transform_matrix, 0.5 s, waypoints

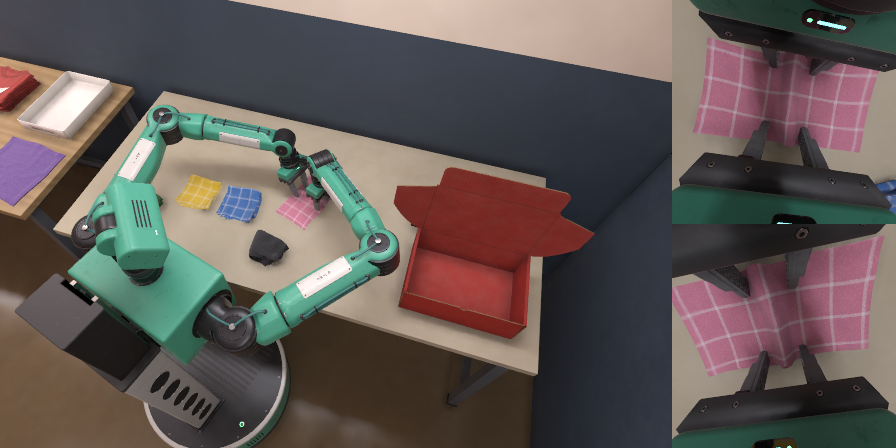R 619 -125 834, 0 1 -100, 100 -8 0, 44. L 625 -28 835, -2 -26 -97, -100 8 0, 44. Base. Camera -82 -613 2019, 46 28 -84, 53 -85 1
right matrix: 0.083 0.997 0.000 0.619 0.996 -0.083 0.010 -0.125 0.010 -0.001 -1.000 0.834; gripper: 0.044
left matrix: -0.079 -0.997 -0.022 0.625 -0.962 0.082 -0.261 -0.028 0.262 0.000 -0.965 0.835; gripper: 0.044
base: 0.000 0.000 0.000

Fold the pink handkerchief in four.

right matrix: 0.080 0.997 -0.005 0.612 0.997 -0.080 0.007 -0.124 0.006 -0.006 -1.000 0.828; gripper: 0.032
left matrix: -0.077 -0.997 -0.031 0.618 -0.963 0.082 -0.256 -0.028 0.258 0.010 -0.966 0.830; gripper: 0.032
